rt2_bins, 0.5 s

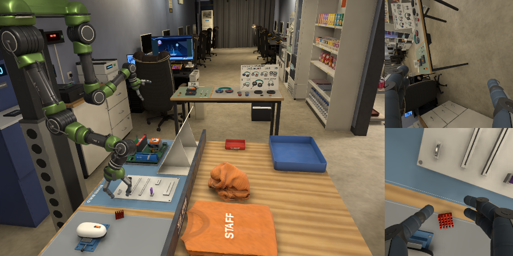R 451 -323 891, 5 2 -100, 91 42 5, 50, tips 0 -34 145, 12 33 146, -12 32 146. L 266 635 1122, 33 71 -62, -26 -57 -78, 126, tips 0 75 145, 12 -74 147, -12 -74 147. Base. Camera 987 -1220 1624, -18 90 -39, 98 17 -5

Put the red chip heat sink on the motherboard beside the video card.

0 137 93 111 128 132 134 155 128 128 128 128 128 128 128 128 128 128 127 128 128 128 128 0 128 128 128 128 128 128 128 128 128 128 128 128
